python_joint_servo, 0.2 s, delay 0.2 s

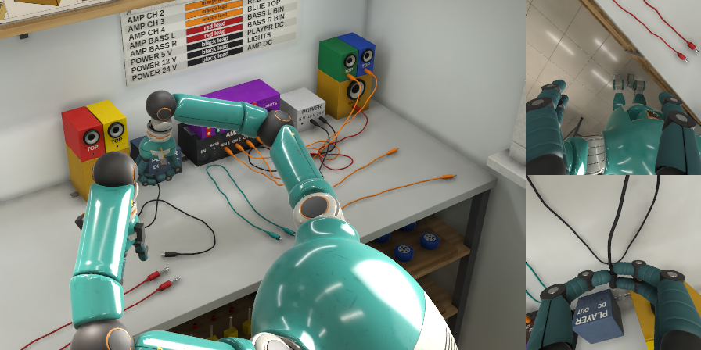R joints 106 87 -50 95 93 -103 0, 553 -366 86, 15 -4 -99, 81 58 10, 4, tips 0 -12 130, 12 8 130, -12 10 131. L joints 157 74 -73 105 -47 113 -14, 372 167 258, 0 0 -100, 0 -100 0, 126, tips 0 75 145, 12 -74 147, -12 -74 147. Torso joints 323. Base. Camera -162 1151 1231, 23 -80 -56, -96 -28 2
right.servo_j([1.855, 1.516, -0.871, 1.654, 1.626, -1.806, -0.007])
right.gripper.move(0.004)
right.move_thumb(0.000, -0.012, 0.130)
right.move_index(0.012, 0.008, 0.130)
right.move_middle(-0.012, 0.010, 0.131)
left.servo_j([2.740, 1.295, -1.272, 1.832, -0.812, 1.973, -0.244])
left.gripper.move(0.126)
left.move_thumb(0.000, 0.075, 0.145)
left.move_index(0.012, -0.074, 0.147)
left.move_middle(-0.012, -0.074, 0.147)
torso.move(0.323)
base.move(0.000, 0.000, 0.000)

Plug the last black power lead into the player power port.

right.servo_j([1.734, 1.647, -0.917, 1.626, 1.595, -1.674, -0.474])
right.gripper.move(0.000)
right.move_thumb(0.000, 0.002, 0.121)
right.move_index(0.012, -0.002, 0.124)
right.move_middle(-0.012, -0.003, 0.124)
